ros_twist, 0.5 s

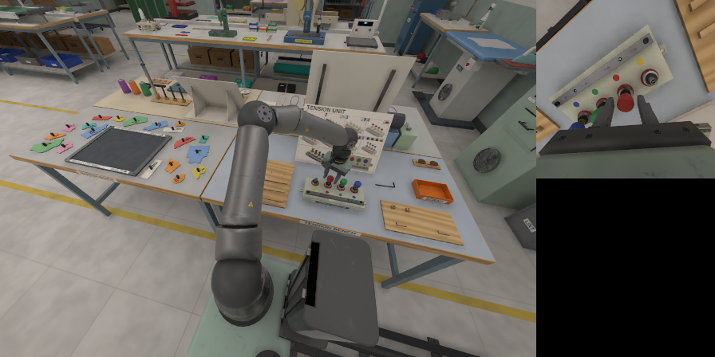R -190 -518 94, -1 0 -100, 88 -47 0, 41. Base. Camera -48 75 735, 16 -62 -77, -97 -25 0

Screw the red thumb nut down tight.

twist: {linear: {x: 0.003, y: 0.001, z: -0.003}, angular: {x: 0.01, y: -0.01, z: 0.53}}
gripper: {position: 0.033}
cmd_vel: {linear: {x: 0.000, y: 0.000}, angular: {z: 0.000}}
